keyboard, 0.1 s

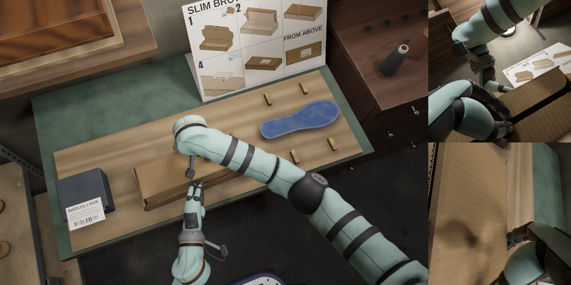R -50 919 333, 46 89 -2, -79 42 44, 81, tips 9 -7 104, 13 92 102, 3 84 105. L -38 922 233, 16 59 79, 23 76 -61, 6, tips 13 -31 105, 18 -53 107, 3 -47 105. Base. Camera 993, 0 93 37, 100 0 0

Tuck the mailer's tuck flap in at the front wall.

R> x13 thumb 0 2 0 middle 0 -1 0 L> z12 index 0 3 -1
